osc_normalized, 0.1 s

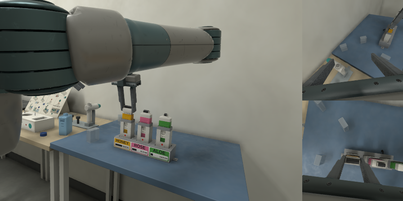R 603 -96 970, 24 -1 -97, -6 -100 0, 50. L 694 286 1036, 44 -63 -64, -82 -57 1, 128. Base. Camera -88 -473 1130, 92 35 -14, 37 -93 7

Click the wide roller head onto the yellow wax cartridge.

[-0.002, 0.002, -0.040, 0.002, 0.006, 0.000, 0.41, -0.004, 0.000, 0.003, 0.000, 0.000, 0.000, -1.00, 0.000, 0.000, 0.000]
